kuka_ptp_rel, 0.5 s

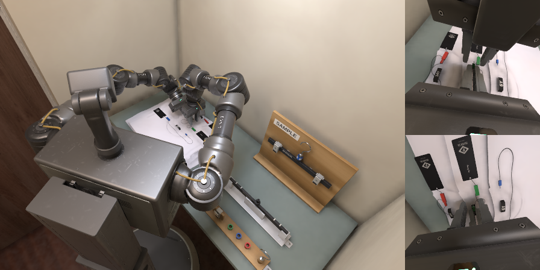R joints 100 1 -113 76 -69 15 106, 569 -47 55, 0 0 -100, -86 51 0, 28. L joints 85 5 -117 48 -32 64 -139, 583 -23 43, -42 -71 -57, -86 51 0, 5. Torso joints 721. Base. Camera -264 -347 1005, 61 18 -77, 32 -95 3

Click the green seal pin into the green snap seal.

R: PTP_REL {A1 -0.34, A2 2.57, A3 0.82, A4 5.15, A5 0.00, A6 -2.38, A7 2.29}
L: GRIP(0.0)
